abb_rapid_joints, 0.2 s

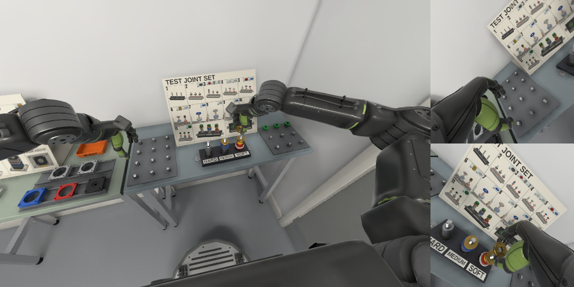R joints 88 53 -85 114 60 -72 57, 511 -187 937, 0 -1 -100, 99 14 0, 28, tips 15 23 124, 24 66 126, 6 67 125, -10 42 56, -22 42 51. L joints 106 62 -99 128 66 -72 66, 448 210 969, 1 -1 -100, -100 8 -1, 53, tips 15 -13 124, 24 -81 126, 6 -81 125, -10 -40 66, -21 -39 59. Torso joints 362. Base. Head -10 48. Camera 100 -14 1329, 66 -12 -75, -17 -98 0
T_ROB_R: MoveAbsJ [88.1,52.9,-85.2,113.7,59.6,-72.0,56.6], vmax, fine, tool0;
T_ROB_R: g_MoveTo 28.0;
T_ROB_R: Set_thumb [14.7,23.3,124.4];
T_ROB_R: Set_index [23.8,65.5,125.7];
T_ROB_R: Set_middle [6.1,66.9,125.2];
T_ROB_R: Set_ring [-9.8,41.9,56.1];
T_ROB_R: Set_little [-21.9,41.6,50.9];
T_ROB_L: MoveAbsJ [106.4,62.2,-99.4,127.6,65.5,-71.7,65.9], vmax, fine, tool0;
T_ROB_L: g_MoveTo 53.3;
T_ROB_L: Set_thumb [15.2,-12.6,124.2];
T_ROB_L: Set_index [23.7,-81.0,125.6];
T_ROB_L: Set_middle [6.2,-80.8,125.1];
T_ROB_L: Set_ring [-9.6,-40.0,65.8];
T_ROB_L: Set_little [-21.4,-39.0,59.2];
Set_torso [362.5];
Set_base [0.0,0.0,0.0];
Set_head [-10.0,48.1];

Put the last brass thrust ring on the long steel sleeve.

T_ROB_R: MoveAbsJ [88.9,46.0,-85.6,113.9,59.8,-72.3,57.8], vmax, fine, tool0;
T_ROB_R: g_MoveTo 13.0;
T_ROB_R: Set_thumb [16.1,38.7,120.8];
T_ROB_R: Set_index [22.3,56.0,123.0];
T_ROB_R: Set_middle [6.1,60.4,122.3];
T_ROB_R: Set_ring [-9.9,42.1,56.0];
T_ROB_R: Set_little [-21.6,41.7,50.8];
T_ROB_L: MoveAbsJ [106.2,62.3,-99.5,127.7,65.3,-71.5,66.0], vmax, fine, tool0;
T_ROB_L: g_MoveTo 53.4;
T_ROB_L: Set_index [23.7,-81.1,125.6];
T_ROB_L: Set_middle [6.1,-81.2,125.1];
T_ROB_L: Set_little [-21.2,-38.9,59.1];
Set_torso [364.0];
Set_base [-0.1,-0.1,0.0];
